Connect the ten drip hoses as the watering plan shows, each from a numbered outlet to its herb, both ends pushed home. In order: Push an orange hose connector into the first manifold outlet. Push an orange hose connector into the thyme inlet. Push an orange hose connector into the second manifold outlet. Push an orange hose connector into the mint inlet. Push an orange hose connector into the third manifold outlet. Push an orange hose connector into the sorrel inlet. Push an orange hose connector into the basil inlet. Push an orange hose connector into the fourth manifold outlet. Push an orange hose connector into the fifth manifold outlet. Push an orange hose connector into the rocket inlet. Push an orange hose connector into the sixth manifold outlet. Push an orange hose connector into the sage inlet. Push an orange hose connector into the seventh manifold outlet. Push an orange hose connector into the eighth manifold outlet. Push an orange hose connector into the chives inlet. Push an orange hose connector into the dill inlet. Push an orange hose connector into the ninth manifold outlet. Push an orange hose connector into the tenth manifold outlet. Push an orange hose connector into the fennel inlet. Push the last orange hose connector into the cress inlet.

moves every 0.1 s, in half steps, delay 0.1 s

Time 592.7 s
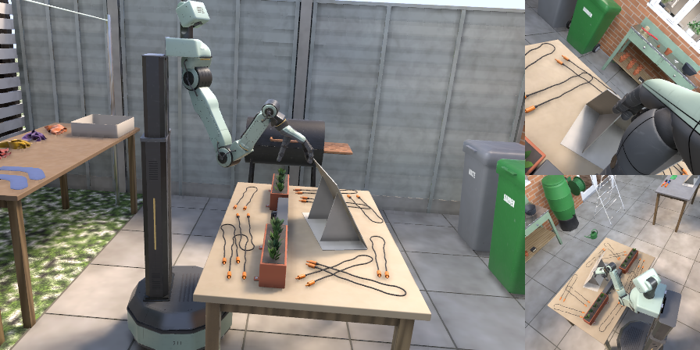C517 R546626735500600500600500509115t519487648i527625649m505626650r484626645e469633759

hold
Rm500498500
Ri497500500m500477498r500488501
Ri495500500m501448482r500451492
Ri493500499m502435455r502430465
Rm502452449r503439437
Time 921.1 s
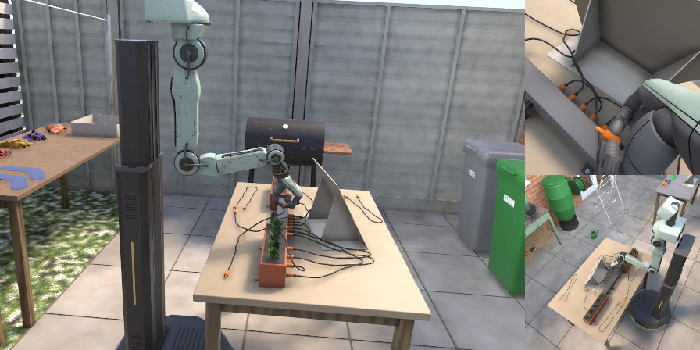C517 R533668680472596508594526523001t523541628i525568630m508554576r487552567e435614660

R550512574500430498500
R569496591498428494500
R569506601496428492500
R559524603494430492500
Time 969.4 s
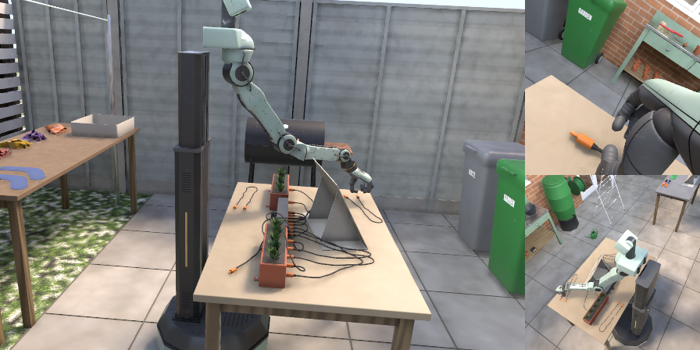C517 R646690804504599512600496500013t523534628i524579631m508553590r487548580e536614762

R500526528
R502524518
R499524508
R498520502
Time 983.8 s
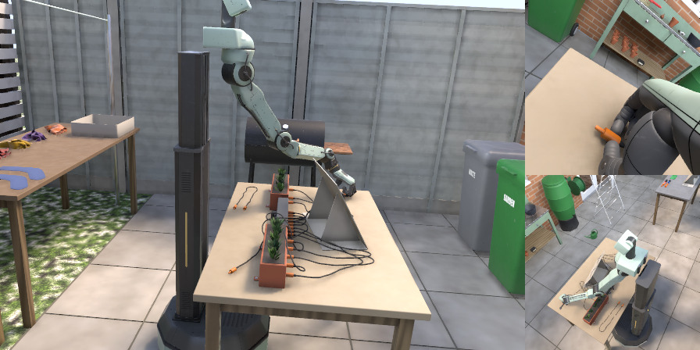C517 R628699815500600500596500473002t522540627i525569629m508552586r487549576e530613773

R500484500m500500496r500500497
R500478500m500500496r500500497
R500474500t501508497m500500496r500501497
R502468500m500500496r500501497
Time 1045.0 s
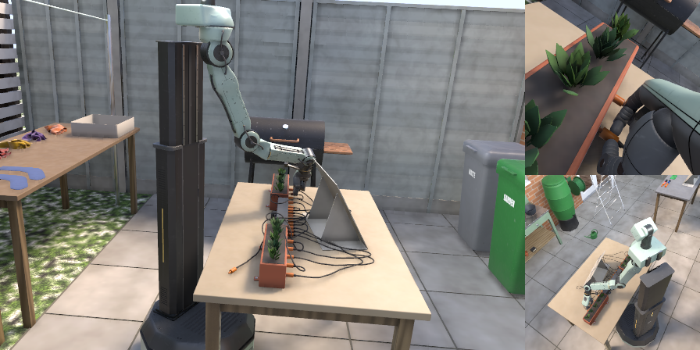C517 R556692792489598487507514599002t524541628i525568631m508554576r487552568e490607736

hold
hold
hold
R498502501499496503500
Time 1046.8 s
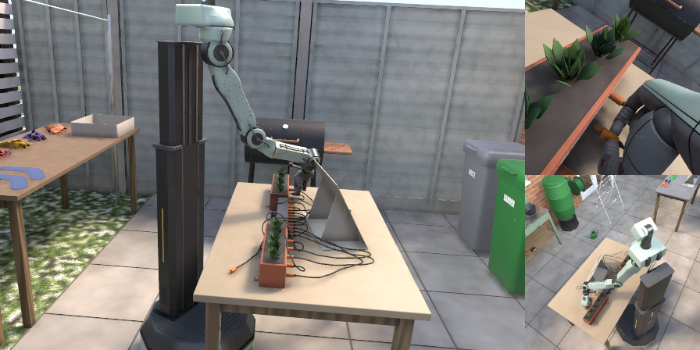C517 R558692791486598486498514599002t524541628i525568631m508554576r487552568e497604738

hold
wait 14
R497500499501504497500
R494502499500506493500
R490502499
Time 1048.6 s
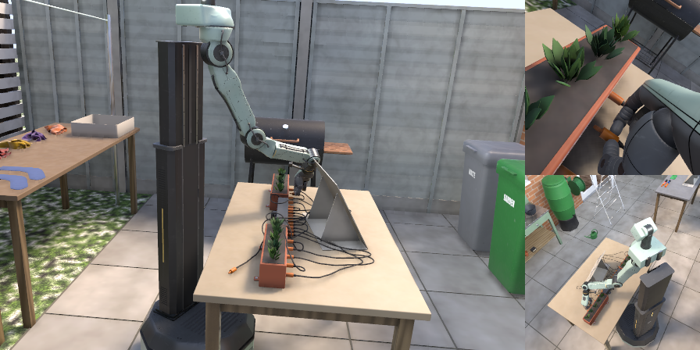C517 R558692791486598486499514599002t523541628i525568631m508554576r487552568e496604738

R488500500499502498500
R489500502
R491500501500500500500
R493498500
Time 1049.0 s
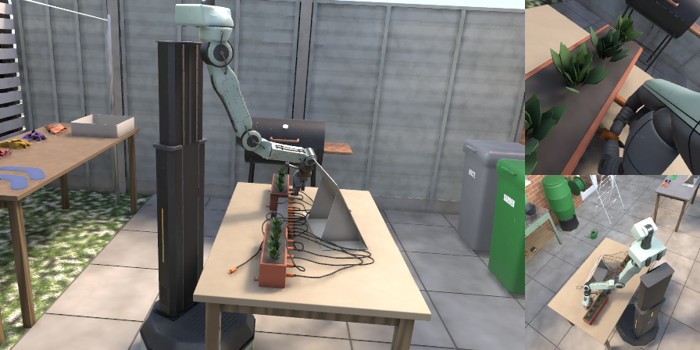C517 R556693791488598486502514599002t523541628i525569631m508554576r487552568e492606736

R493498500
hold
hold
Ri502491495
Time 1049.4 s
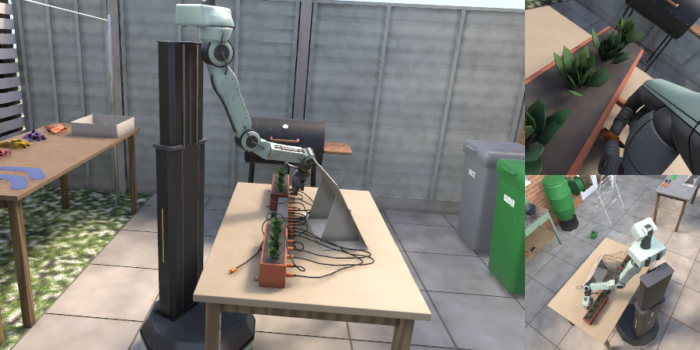C517 R555692792489598486502514599001t523541628i525569631m508554576r487552568e491607736

hold
hold
hold
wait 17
R494500499500504500500t501510497i502488493r500499500
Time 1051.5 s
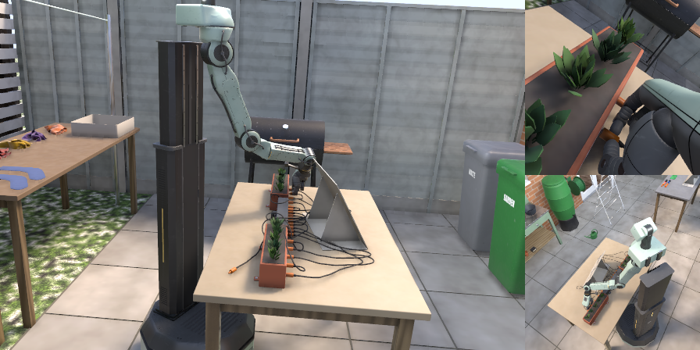C517 R555692792488598486502514599001t523541628i525569631m508554576r487552568e491607736

R490500499500508500500t502517492i503482488m500499501r500499501
R487502498500508500500t503521489i504478484m500500501
R485502498501508497500t504521489
R482502497501508497500t504522489i504477485m500500499r500500499
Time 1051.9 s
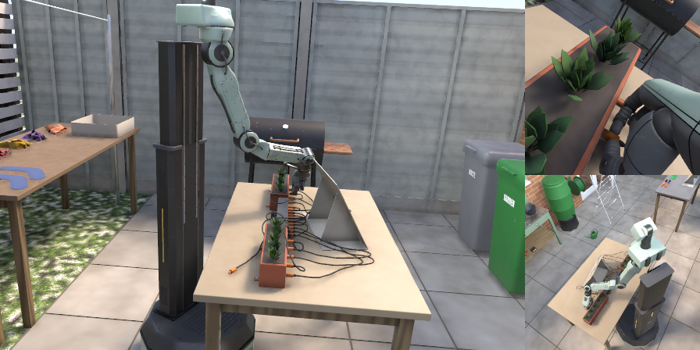C517 R555692792488598487506514599000t522542628i525568630m508554577r487551568e489607735

R482502497500508500500m500500499
R479504496500508500500
R477504497500508500500
R475504497
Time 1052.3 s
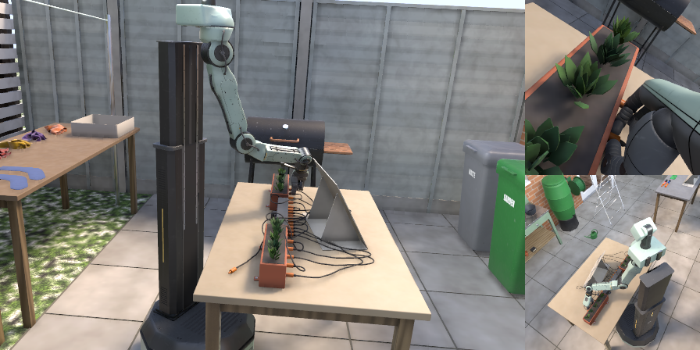C517 R553692792489599488514514598000t521543628i525569631m508554576r487551567e484609734

R472504496
R475504497t505521488i505477485r500501500
R476504499
hold
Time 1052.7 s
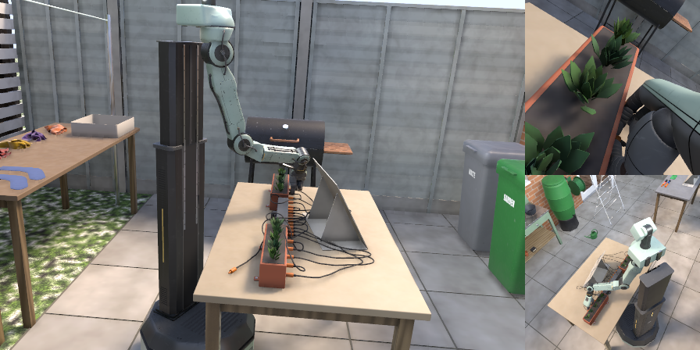C517 R552692791489599488516514598000t520543628i524569631m508554576r487551567e482610733

hold
R493504500t505516491i504482489
R507504500t502506497i501493497
R509504499t499500500i500500501
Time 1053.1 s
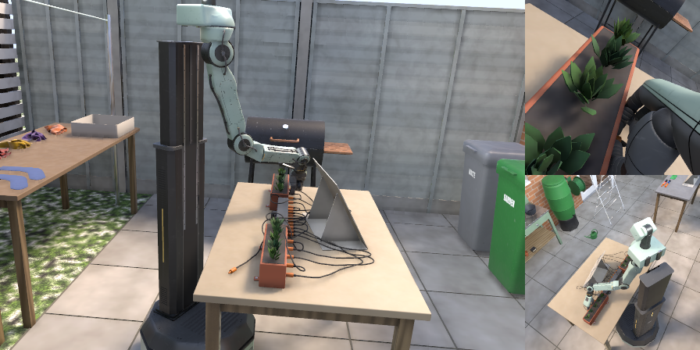C517 R552692792488599488516514598000t519543628i524569631m508554576r487552567e483610733

R507502500t499500500i500501500
Rt499500500i500501500
R506498501t500500499i500501499
R504486502t499498499i499503499
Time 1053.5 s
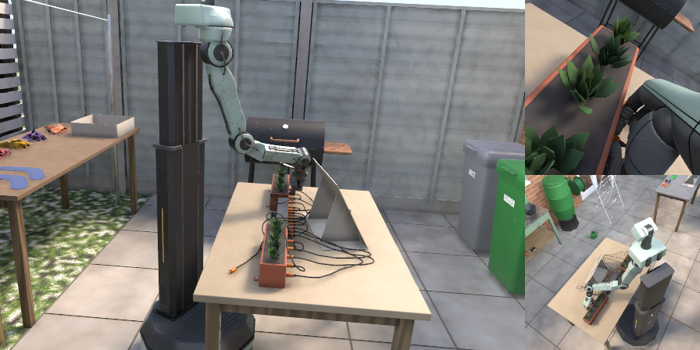C517 R552692792488599488515514598002t519541628i524570632m508554576r487552567e484609734

R504474502t501494500i499508499m500499504r500498503
R505460504t502492501i499508500m500500507r500497507
R508446505t503495501m500500507r500497508
R504432500500504500500t502499501i500501500m499500507r500498508
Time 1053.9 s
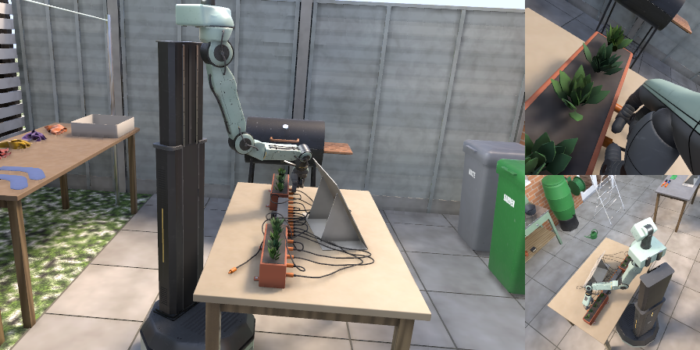C517 R554687792489599488515514598010t520536628i523577631m508553580r487550570e484609733

R498420489500506500500t501501500m499499506r500499505
R490412473500510500500m500499505r500500504
R484410456500514500500
R478416434500518500500m500500502
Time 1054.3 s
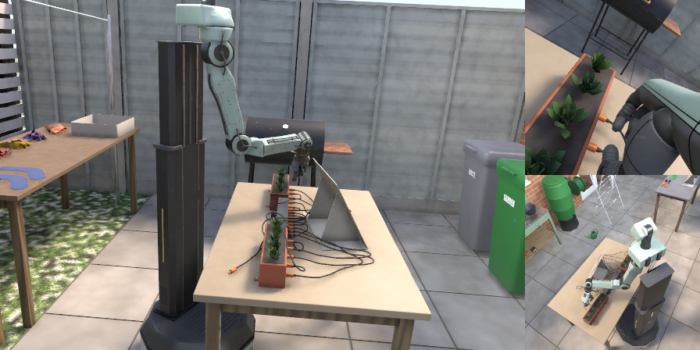C517 R553669790489599489520513597012t522535629i523578631m508552588r487548578e480611731

R474426412498522501500
R470442398497524499500
R470454390499526498500
R471464384499528498500
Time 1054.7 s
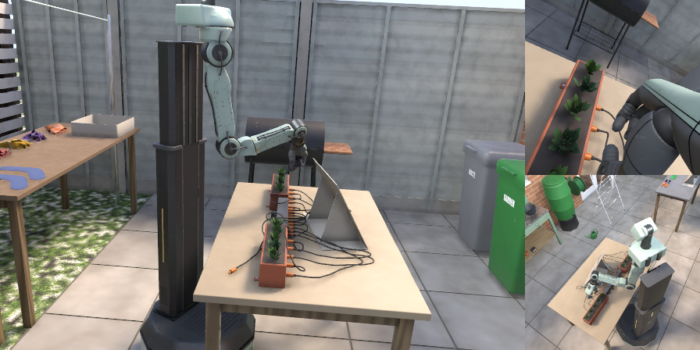C517 R548653772489599491536512593011t522535629i523578631m508552589r487549580e468613724

R472470381496530498500
R474476382496530498500
R477482383496530498500
R482486382494532499500
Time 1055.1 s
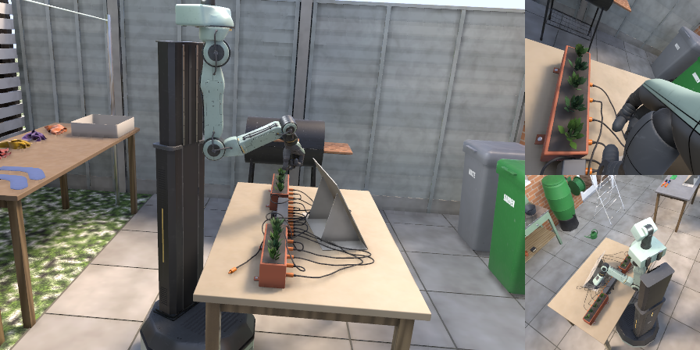C517 R541645746491599494556510582011t522535629i523578631m508552589r487549580e453614720

R486488382493532497500
R489488382493534497500
R492490380493536497500
R496494378493538497500
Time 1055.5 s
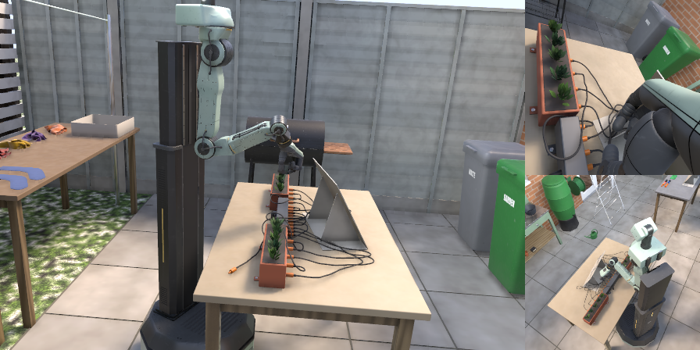C517 R538642721492600494575510566011t522535629i523578631m508552589r487549580e447614723

R502498377494540499500
R508500383494542499500
R511506399494540499500
R508510425494534499500
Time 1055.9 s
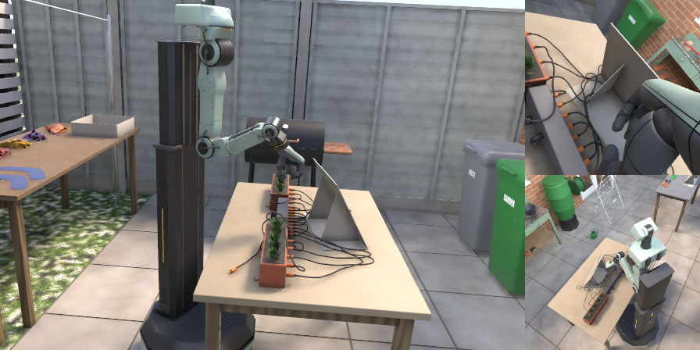C517 R538641694493600495591509540011t522535629i523578631m508552589r487549580e450614724

R507512454494528499500
R504510476494520499500
R502506492
hold
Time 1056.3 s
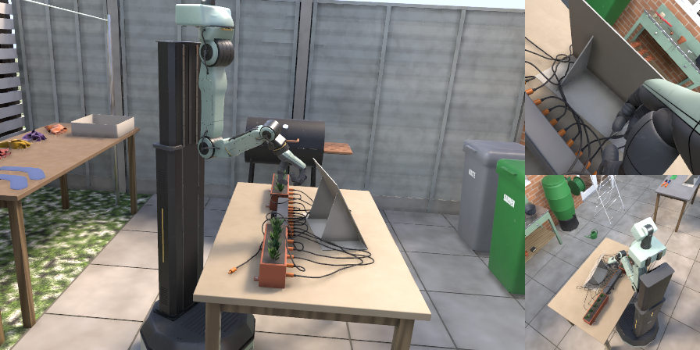C517 R539643683492600494598509519011t522535629i523578631m508552589r487549580e451614724

hold
hold
R499496494500514500500
R496490486502528499500
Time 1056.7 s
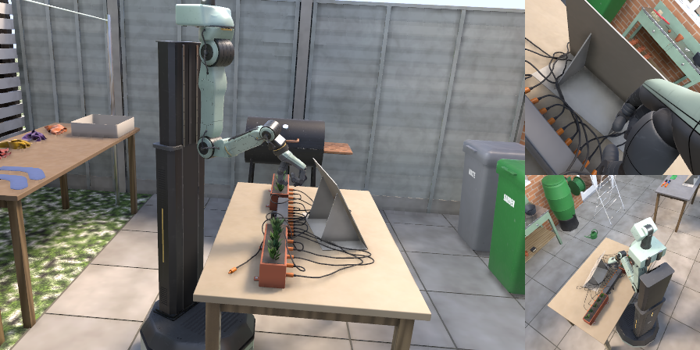C517 R539644683492599493598509519011t522535629i523578631m508552589r487549580e451614724

R491486470502540499500
R486486455502550499500
R479490440503558498500
R471496431503564498500
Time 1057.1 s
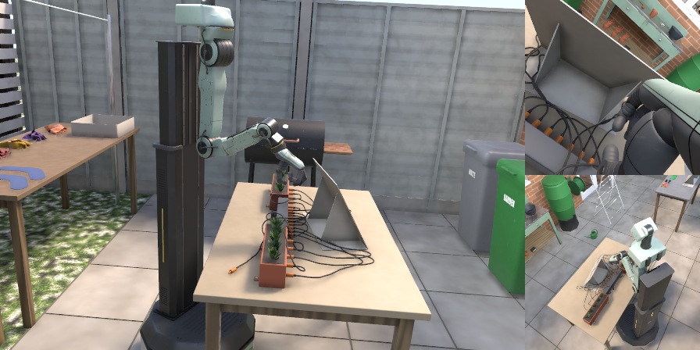C517 R537641676492600498599508490011t522535629i523578631m508552589r487549580e449614725

R468502428502568496500
R465506428501568497500
R460512428501566497500
R459518429499568498500
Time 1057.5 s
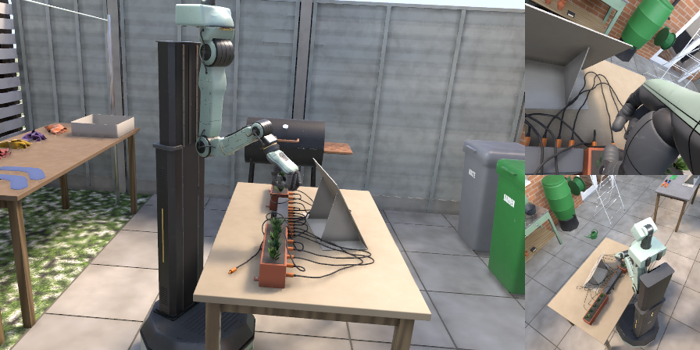C517 R530641661495600505582507443011t522535629i523578631m508552589r487549580e448614727

R458522432499568498500
R456526433498566497500
R454530437498566497500
R452534438498568497500
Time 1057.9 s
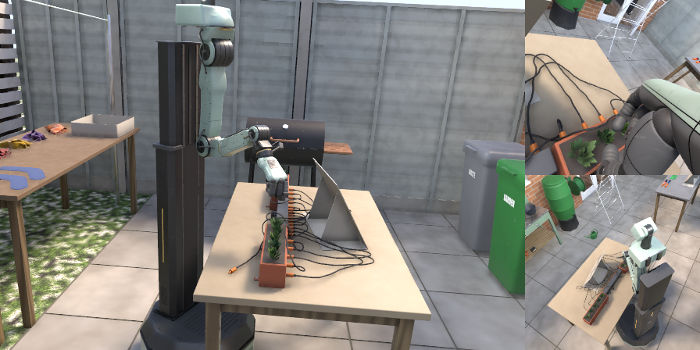C517 R521645646501600507543506410011t522535629i523578631m508552589r487549580e449614728

R453538439496568498500
R454540441497568499500
R454544444497568499500
R452546445494568499500
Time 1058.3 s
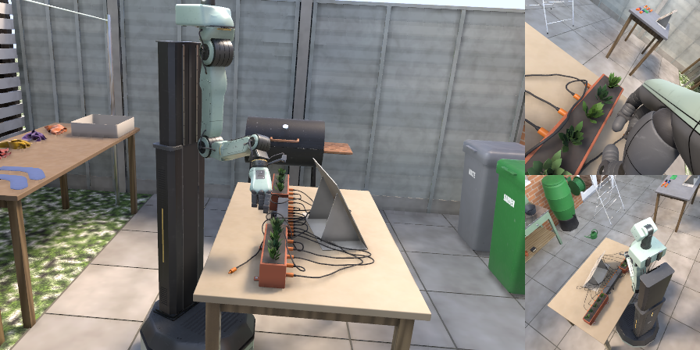C517 R511653633507600505493505400011t522535629i523578631m508552589r487549580e451614725

R453548447494568499500
R454552451496566500500
R455554453496566500500
R457556453496568500500
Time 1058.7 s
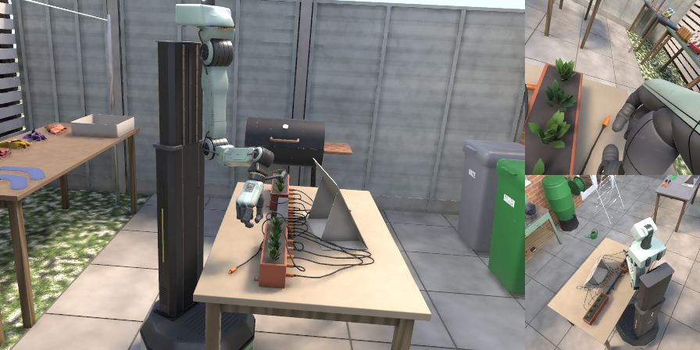C517 R501664621510599498445503417012t522535629i523578631m508552589r487549580e457614718

R459558457496568500500
R463558462496568500500
R466554467496564500500
R471550471497562502500
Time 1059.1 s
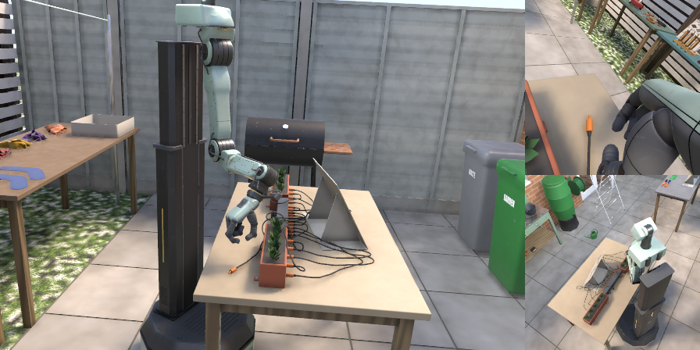C517 R491677611508599490411502455012t522535629i523578631m508552589r487549580e465613706

R480544479497556502500
R487534487497546502500
R491524494498536501500
R498514497498526501500
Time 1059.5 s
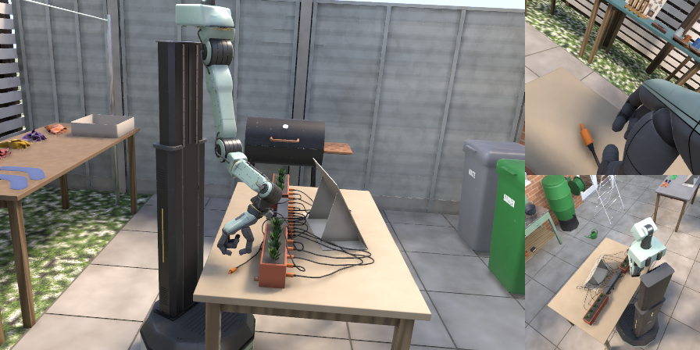C517 R486687606501599485400501496012t522535629i523578631m508552589r487549580e473608691

R499506498
R500502500501504502500
hold
hold
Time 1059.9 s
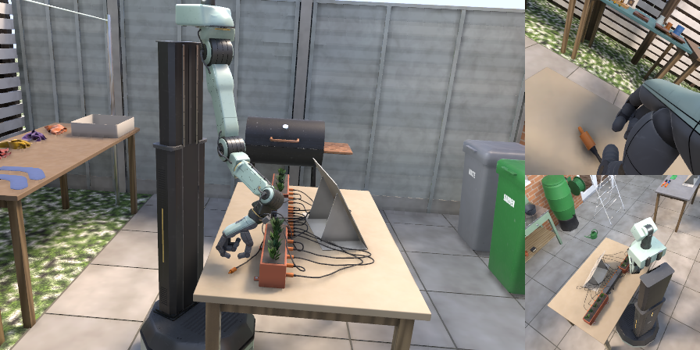C517 R485689605499599484400500508012t522535629i523578631m508552589r487549580e476606686

R498512489502498499500
R498524478
R499528472
R499526475
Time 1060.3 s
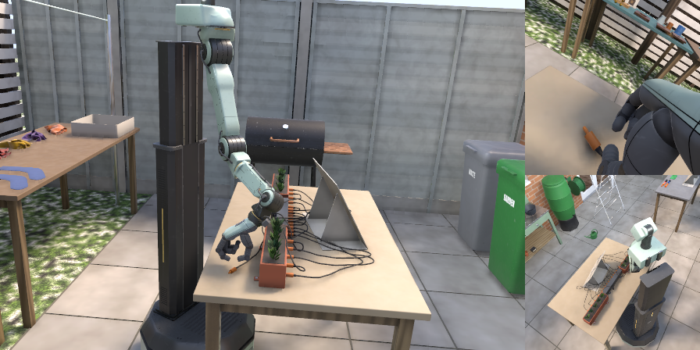C517 R485692603499599485400500508012t522535629i523578631m508552589r487549580e477605683

R498524482
R500522493
R502518499
R500512500
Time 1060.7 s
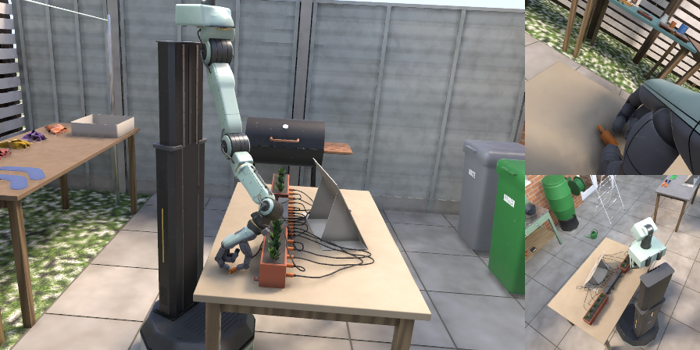C517 R485698599499599485400500508012t522535629i523578631m508552589r487549580e480601676

R500508500
hold
R500500500
hold
Rt500501500i500498500
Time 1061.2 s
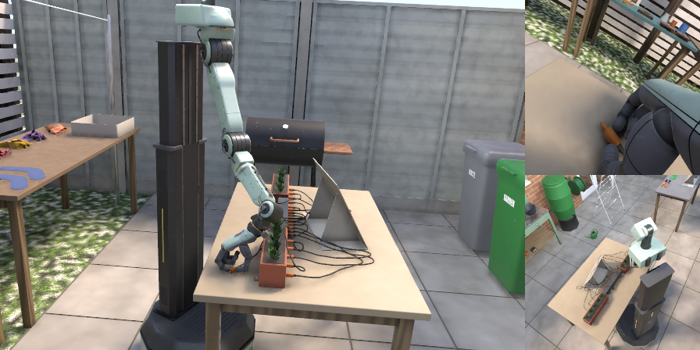C517 R485699599499599485400500508011t522535628i523578631m508552589r487549580e481600674

Rt500504500i500495500
hold
Ri501495500
Ri501495500
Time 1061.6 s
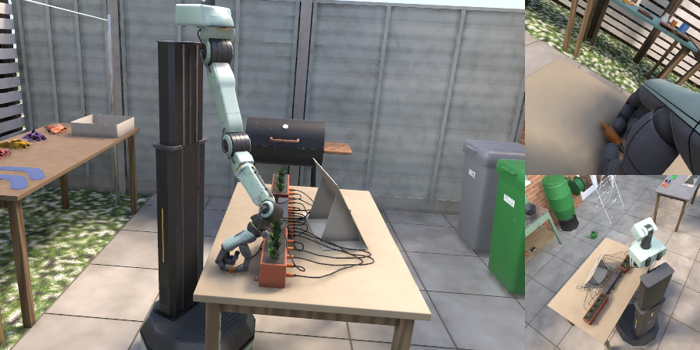C517 R485699599499599485400500508007t522538629i524575631m508552589r487549580e481600674

Rt500499500i500498500
R500500500500498500500t501500499i500498499m500500499r500500499
Rt501504497i500496497m500500496r500500496
Rt501507496i501493496
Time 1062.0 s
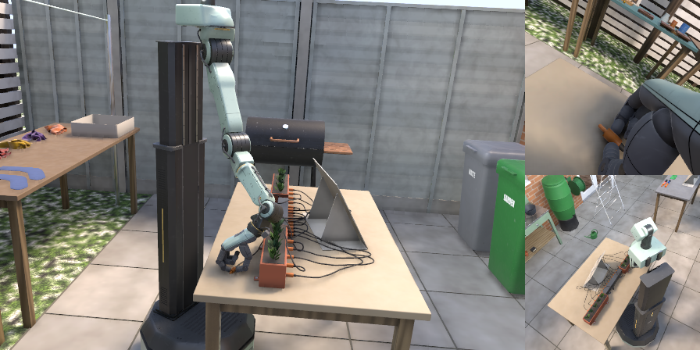C517 R485699599499599485400500507006t522537629i524572631m508552589r487549580e481600675

R500496500i501494497m500500496r500500496
R500492500t501507498i501494498m500500496r500500497
R500486500i501494498m500500496r500500497
R500478500t501507499m500500496r500500497
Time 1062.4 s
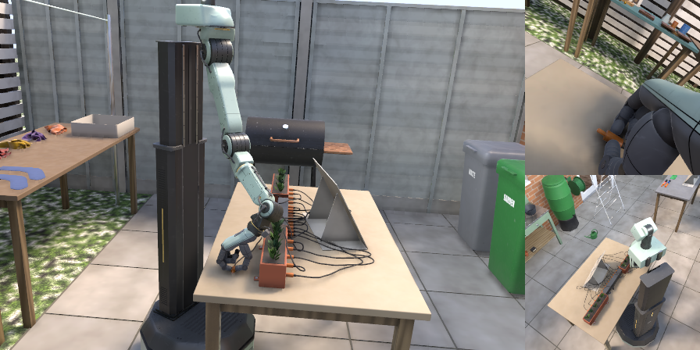C517 R485698599499599485400500507001t522541626i525569629m508552584r487549575e480600675

R500472500i501493497m500500496r500501497
R500468500t500508498m500500496r500501497
R500470500i502492497m500500497r500501497
R500476500t501508497m500501497r500501497
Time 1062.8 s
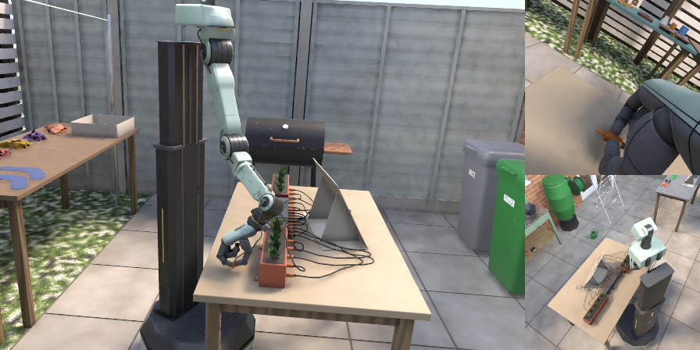C517 R485693599499599485400500507000t522541628i524569630m508553579r487549571e478603679

hold
R500498500
Rm500501499r500502499
hold
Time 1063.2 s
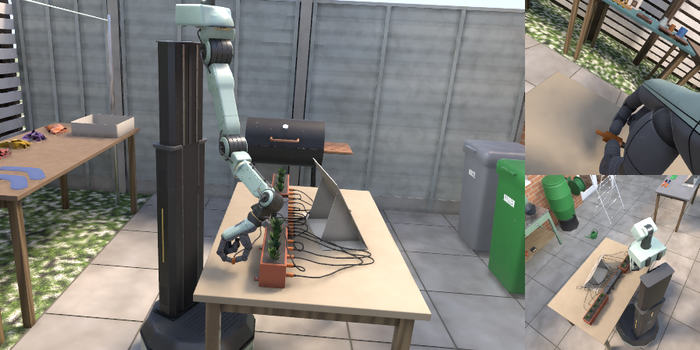C517 R485689599499599485400500507000t522542628i526569631m508554576r487550568e478603680

hold
R500512500
R500524500
R500528500
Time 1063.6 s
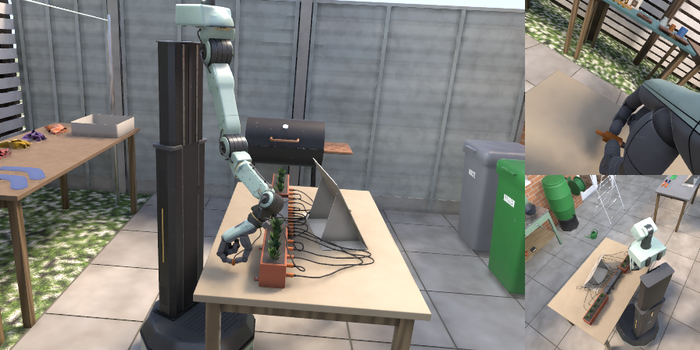C517 R485691599499599485400500507001t522542628i526569631m508554576r487552567e478603680

R500526500
R500526500
R501526502
R500516500
